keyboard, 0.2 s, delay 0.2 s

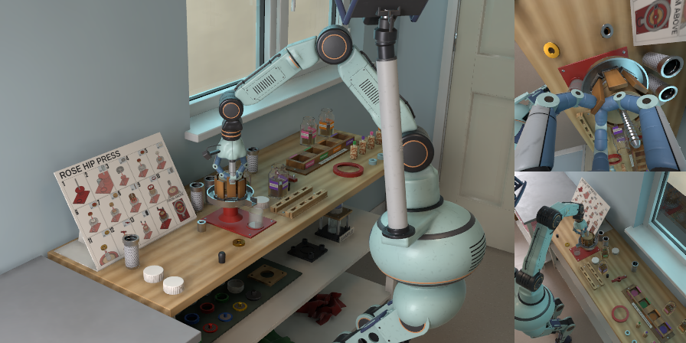R -74 886 2018, -1 100 9, -13 -9 99, 6, tips 0 -14 132, 7 6 131, -8 6 131. Base. Camera 1041, 0 39 92, 100 -1 0

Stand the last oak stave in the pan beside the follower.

> f4 x6
